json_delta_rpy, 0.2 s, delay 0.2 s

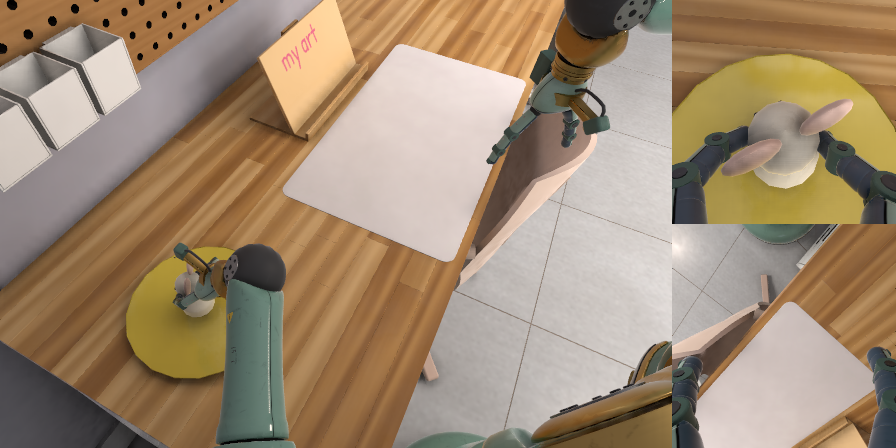R 358 8 287, 0 0 -100, 0 100 0, 83, tips 0 -50 96, 0 49 97. L 424 427 80, 49 51 -71, 71 -70 -1, 30, tips 0 20 96, 0 -21 96. Camera 73 347 627, 57 -21 -79, -31 -95 3

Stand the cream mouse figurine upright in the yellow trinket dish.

{"left": {"position": {"x": 0.2, "y": -1.0, "z": -8.9}, "grip": 0.19}}
